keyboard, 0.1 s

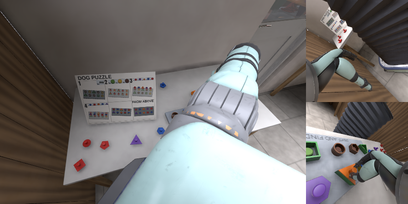R 312 647 453, 0 100 0, -70 0 -72, 8, tips 13 24 104, 13 52 105, 6 38 53. L -241 662 -309, 0 100 0, 5 0 -100, 81, tips 13 10 103, 18 -89 104, 3 -90 105. Base. Head -55 52. Camera 1477, 2 80 60, 100 -2 0

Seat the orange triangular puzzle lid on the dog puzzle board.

R> r1 z4 thumb 0 -2 0 index 0 3 0
